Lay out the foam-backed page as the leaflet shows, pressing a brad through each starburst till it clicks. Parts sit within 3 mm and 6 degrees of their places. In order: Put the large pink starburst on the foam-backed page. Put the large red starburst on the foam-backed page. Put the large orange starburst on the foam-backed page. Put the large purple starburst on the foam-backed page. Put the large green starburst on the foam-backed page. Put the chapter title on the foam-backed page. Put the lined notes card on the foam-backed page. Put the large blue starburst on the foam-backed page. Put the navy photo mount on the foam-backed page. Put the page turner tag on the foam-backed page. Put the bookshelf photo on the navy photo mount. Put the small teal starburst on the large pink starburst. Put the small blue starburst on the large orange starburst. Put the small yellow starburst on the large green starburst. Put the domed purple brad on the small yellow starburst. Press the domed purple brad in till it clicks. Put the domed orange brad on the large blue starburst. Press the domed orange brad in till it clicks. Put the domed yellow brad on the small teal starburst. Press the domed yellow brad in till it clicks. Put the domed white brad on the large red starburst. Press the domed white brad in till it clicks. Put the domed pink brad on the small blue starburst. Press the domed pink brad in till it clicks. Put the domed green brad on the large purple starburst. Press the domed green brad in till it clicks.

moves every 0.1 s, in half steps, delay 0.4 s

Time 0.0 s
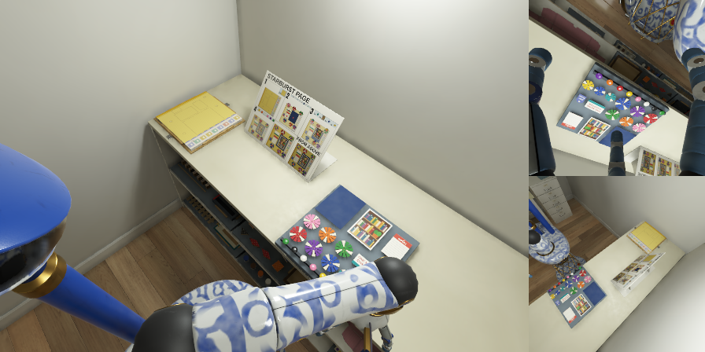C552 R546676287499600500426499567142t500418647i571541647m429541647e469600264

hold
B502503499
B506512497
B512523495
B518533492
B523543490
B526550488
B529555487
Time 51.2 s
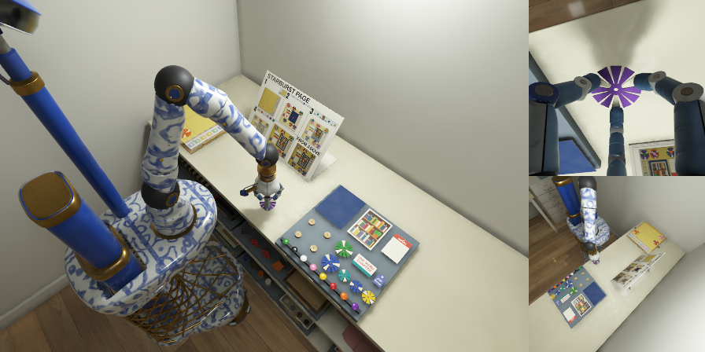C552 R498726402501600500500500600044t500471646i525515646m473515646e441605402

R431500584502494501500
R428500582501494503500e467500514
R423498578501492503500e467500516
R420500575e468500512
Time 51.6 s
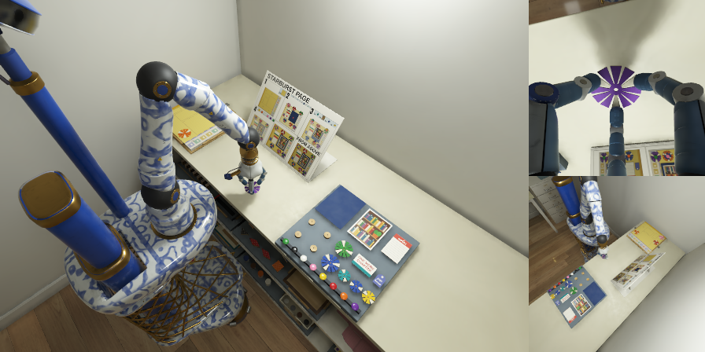C552 R483727420501600500496500600044t500471646i525515646m473515646e432603402

R420500573502494501500e472502513
R420500575502492501500e472506518
R419500577501494503500e470508523
R421500578501494503500e470512530
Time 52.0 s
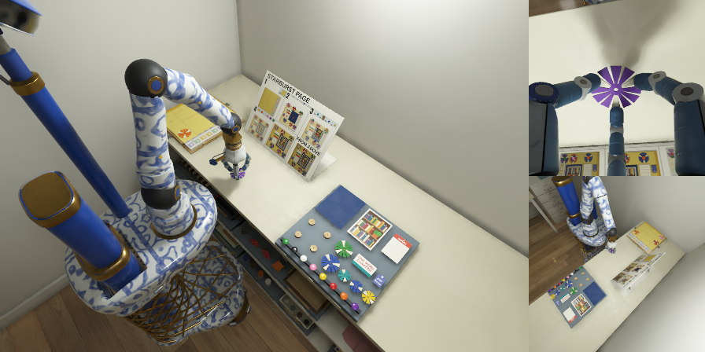C552 R468727437501600500491500600044t500471646i525515646m473515646e425603405

R425500579501494503500
R424500581502494501500
R426500582502494501500
R426500582501494503500
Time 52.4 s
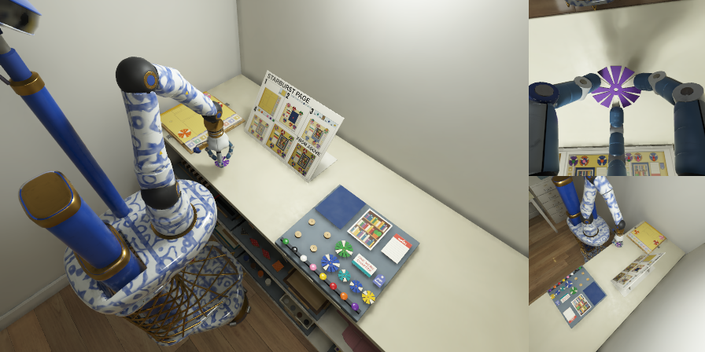C552 R450727453501600500487501599044t500471646i525515646m473515646e418604409

R426500582501494503500
R432502575502494501500
R438502567502494501500e466526535
R454500551
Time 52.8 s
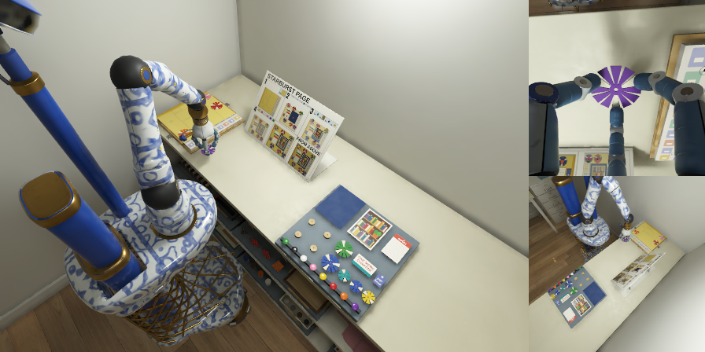C552 R436727468501600500483501599044t500471646i525515646m473515646e411607416

R467500537501498503500
R485500518
R495500507502498501500
hold
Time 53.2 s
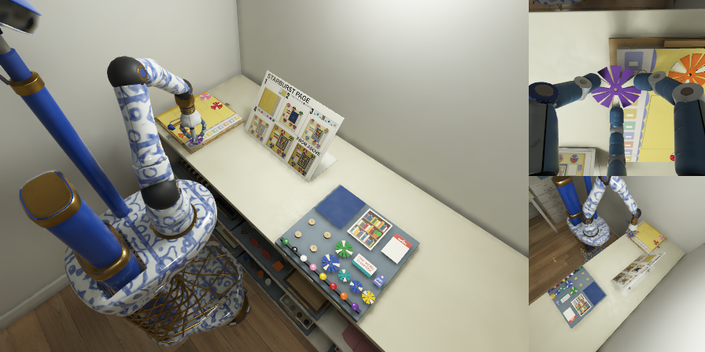C552 R421727484501600499479501598044t500471646i525515646m473515646e404613424

hold
hold
hold
R503498499
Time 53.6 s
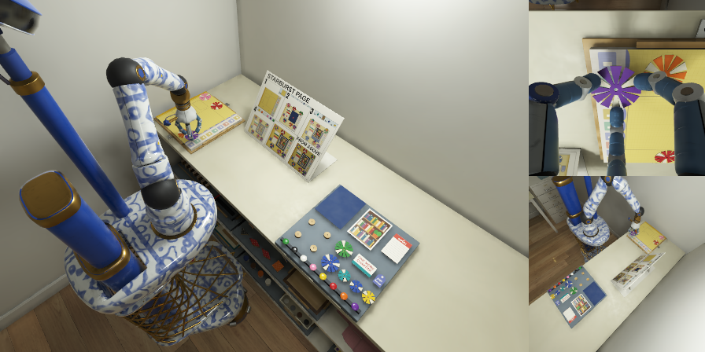C552 R415727490500600500477500597044t500471646i525515646m473515646e402615427

hold
hold
hold
R498514499
R496528499
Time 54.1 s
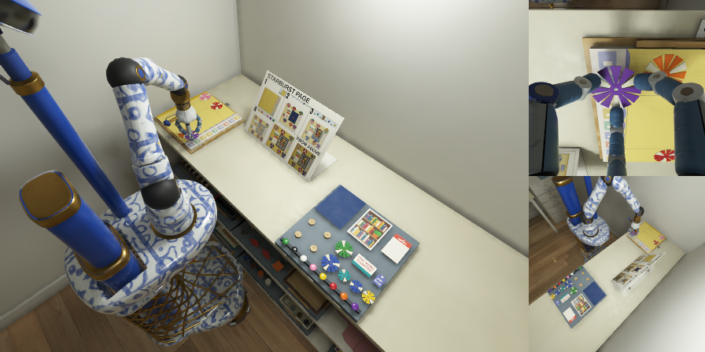C552 R415727490500600500477500597044t500471646i525515646m473515646e402615427

R496534501
R498530499
R498524499
R500518500
R500510500
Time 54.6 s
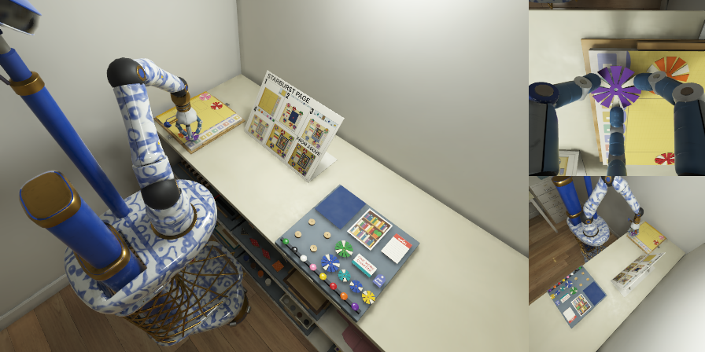C552 R415730490500600500477500597044t500471646i525515646m473515646e402616428

Rt500503499
Rt500500499i499499500m502499500
Rt500494500i504502500m497502500
Rt500491501i508504501m494504501
